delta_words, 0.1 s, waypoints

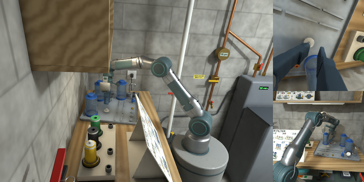R -164 631 1132, -1 95 -32, -5 -32 -95, 24. Base. Camera 720, 3 42 91, 100 -7 0

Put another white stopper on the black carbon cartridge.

R right 1 down 21 away 1 tipaway 0 B501501500
